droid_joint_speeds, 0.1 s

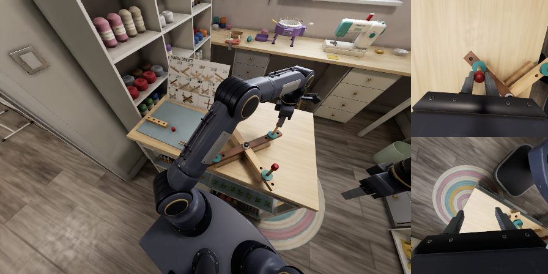R joints -3 8 2 99 -21 75 -40, 406 -262 232, 0 0 -100, -77 64 0, 70. L joints -26 54 -15 51 0 78 120, 607 28 181, 3 -13 -99, -98 -22 0, 23. Torso joints 469. Base. Head 37 54. Camera 32 44 674, 47 36 -81, 61 -80 0

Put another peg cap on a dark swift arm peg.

[0.00, 0.00, 0.00, 0.00, 0.00, 0.00, 0.00, 0.37, 0.01, 0.03, 0.00, -0.05, 0.00, 0.04, 0.00, 0.67, 0.000, 0.000, 0.000, 0.00, 0.00, 0.00]
